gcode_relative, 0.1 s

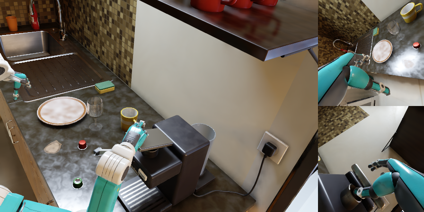R 284 -434 325, 72 -17 -67, 65 -15 74, 49, tips 12 0 82, 16 58 83, 4 59 83, -7 26 44, -15 26 39. L 414 -20 304, 0 0 -100, -100 0 0, 63, tips 10 8 81, 14 -69 82, 3 -70 83, -8 -70 80, -19 -69 68. Camera -252 -504 818, 82 4 -58, 13 -98 12

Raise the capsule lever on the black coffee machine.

T1 G91 G1 X5.5 Y-5.1 Z14.6 A0.0 B0.0 C0.0 S43.3
T2 G91 G1 X0.7 Y-0.7 Z-0.1 A0.1 B0.1 C0.0 S63.4
